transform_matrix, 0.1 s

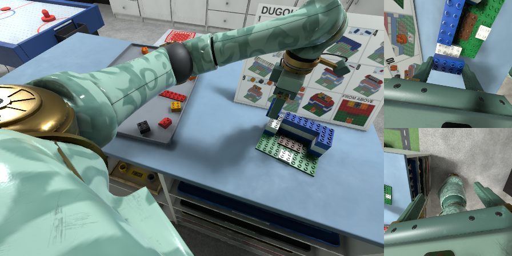R 339 -323 295, 0 0 -100, -63 -78 0, 110. L 601 177 98, 0 0 -100, -94 -34 0, 62. Base. Head 50 51. Camera 191 58 443, 41 48 -78, 76 -65 0
right matrix: 0.777 -0.630 -0.001 0.339 -0.630 -0.777 0.000 -0.323 -0.001 0.001 -1.000 0.295; gripper: 0.110
left matrix: 0.339 -0.941 -0.003 0.601 -0.941 -0.339 -0.001 0.177 0.000 0.004 -1.000 0.098; gripper: 0.062
base: 0.000 0.000 0.000
head: 0.866 0.892

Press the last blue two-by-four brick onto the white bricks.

right matrix: 0.777 -0.630 0.000 0.339 -0.630 -0.777 0.001 -0.323 -0.001 -0.001 -1.000 0.296
left matrix: 0.289 -0.957 0.008 0.608 -0.957 -0.289 0.000 0.163 0.003 -0.008 -1.000 0.095; gripper: 0.052
